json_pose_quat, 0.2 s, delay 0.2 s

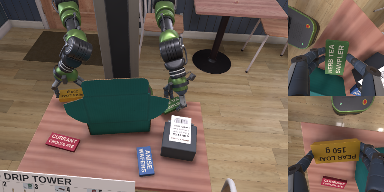R 433 -201 60, 0 0 -100, -4 100 0, 105, tips 0 -61 146, 12 61 147, -12 61 147. L 512 227 57, 0 0 -100, 92 40 0, 47, tips 0 32 145, 12 -32 147, -12 -32 147. Base. Camera 1074 34 742, -66 8 -74, 9 100 2
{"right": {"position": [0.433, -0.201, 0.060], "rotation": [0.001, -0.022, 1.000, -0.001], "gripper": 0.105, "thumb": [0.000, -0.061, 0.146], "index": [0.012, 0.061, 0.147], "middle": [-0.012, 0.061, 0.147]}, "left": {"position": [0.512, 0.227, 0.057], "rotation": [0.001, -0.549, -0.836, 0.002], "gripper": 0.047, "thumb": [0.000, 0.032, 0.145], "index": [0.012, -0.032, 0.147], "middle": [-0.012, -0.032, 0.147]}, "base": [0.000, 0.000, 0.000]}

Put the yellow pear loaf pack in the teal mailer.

{"right": {"position": [0.424, -0.193, 0.072], "rotation": [0.004, -0.031, 1.000, 0.002], "gripper": 0.090, "thumb": [0.000, -0.051, 0.147], "index": [0.012, 0.052, 0.148], "middle": [-0.012, 0.052, 0.148]}, "left": {"position": [0.512, 0.228, 0.057], "gripper": 0.033, "thumb": [0.000, 0.022, 0.143], "index": [0.012, -0.022, 0.145], "middle": [-0.012, -0.022, 0.145]}}
